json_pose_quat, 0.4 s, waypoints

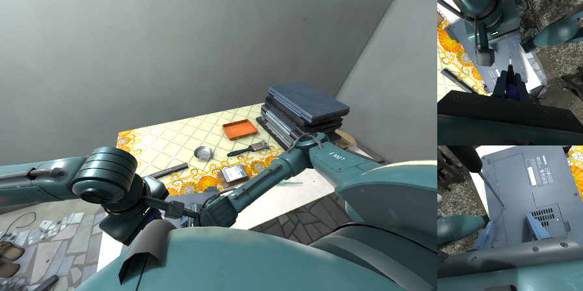R 264 32 39, 15 56 -82, 97 -25 1, 66. L 270 76 191, 0 0 -100, -69 73 0, 17. Base. Head -20 45. Camera 105 -28 573, 67 -24 -71, -34 -94 0
{"right": {"position": [0.264, 0.032, 0.039], "rotation": [0.181, -0.752, -0.586, -0.241], "gripper": 0.066}, "left": {"position": [0.270, 0.076, 0.191], "rotation": [0.002, -0.371, 0.929, 0.000], "gripper": 0.017}, "base": [0.000, 0.000, 0.000], "head": [-0.351, 0.784]}

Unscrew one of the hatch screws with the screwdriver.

{"right": {"position": [0.266, 0.032, 0.038], "rotation": [0.179, -0.752, -0.586, -0.242]}, "left": {"position": [0.266, 0.078, 0.187], "rotation": [0.003, -0.769, 0.639, 0.000], "gripper": 0.000}}
